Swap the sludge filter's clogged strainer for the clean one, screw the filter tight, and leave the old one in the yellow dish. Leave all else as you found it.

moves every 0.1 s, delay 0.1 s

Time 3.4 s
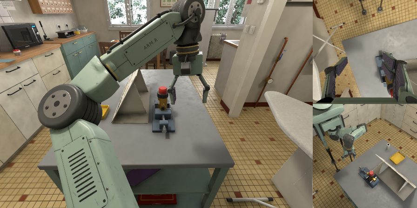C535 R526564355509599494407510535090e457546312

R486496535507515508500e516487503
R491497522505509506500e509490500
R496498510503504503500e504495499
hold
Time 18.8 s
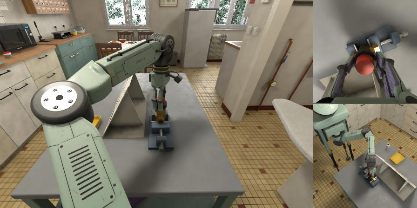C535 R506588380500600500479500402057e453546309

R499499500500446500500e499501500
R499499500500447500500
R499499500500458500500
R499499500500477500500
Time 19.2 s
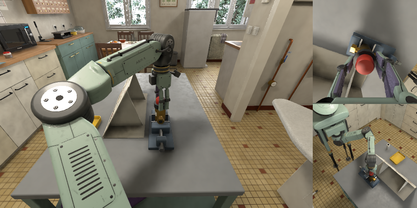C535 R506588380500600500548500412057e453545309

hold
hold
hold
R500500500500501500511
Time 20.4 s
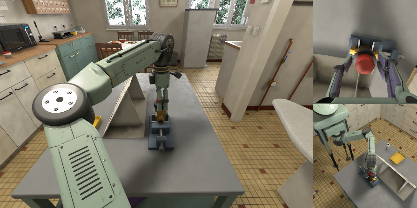C535 R506588380500600500498500400068e453549310

R500500500500554500500
R501500500500553500500
R500500500500555500500e499510504
R500500500500555500500
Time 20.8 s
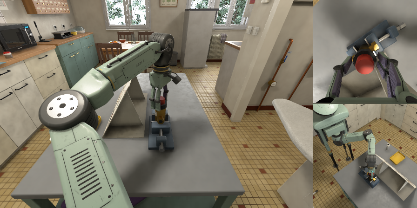C535 R506587380500600500428500431068e452553312

R500500499500553501500e500508503
R500501500500554500500
R500500500500553500500e500502501
R500500500500553500500e500494498
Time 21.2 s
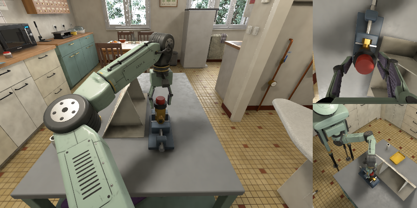C535 R506587380500600500400500502068e452556313

R500499500501553500500
R500500500500554500500e500505502
R500501500500554501500e501497499
R501500500500554501500e501494498
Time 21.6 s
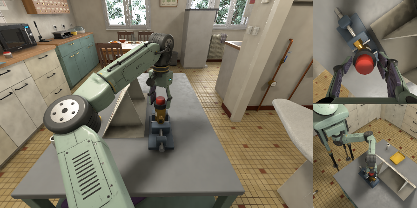C535 R506588380500600500429500571068e452556313

R500499500500555500500
R500500500500554500500e499504501
R500501500500553500500e499495497
R500500500500553500500e500495498
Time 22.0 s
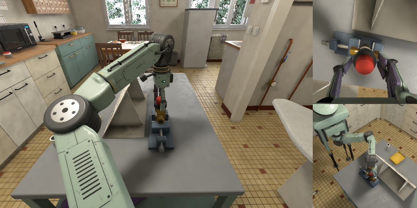C535 R506588380500600500500500600068e452555313

R500500500500554500500
R500501500500554500500e500503501
R500500500500554500500e500495498
R500499500501553500500e500497499
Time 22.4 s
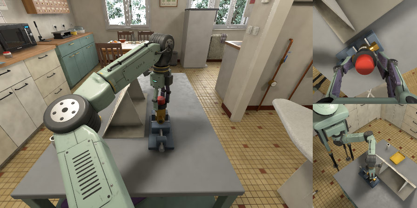C535 R506588380500600500571500571068e452555313

R500500500500553500500
R500501500500554501500e500503501
R500500500500554500500e500494498
R500499500500543500500
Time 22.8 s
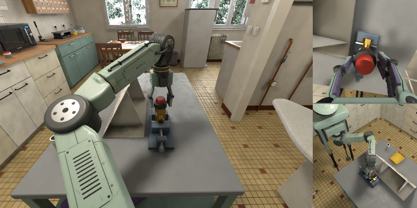C535 R506588380500600500600500500068e452555313

R499500500500520500500
hold
hold
R501499500500500500500
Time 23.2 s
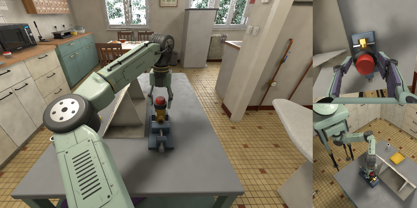C535 R506588380500600500598500482068e452556313

R501500500500500500478
hold
hold
hold
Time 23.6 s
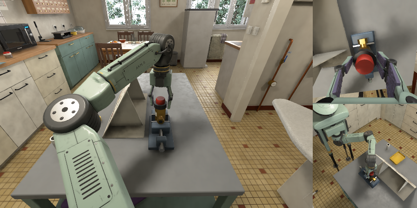C535 R506588380500600500598500482058e452556313

R500500500
hold
hold
hold
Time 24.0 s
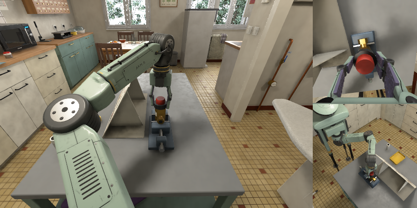C535 R506588380500600500598500482057e452556313

R500500500500489500500e500496498
R500500500500468500500
R500500500500452500500e500490495
R500500500500447500500
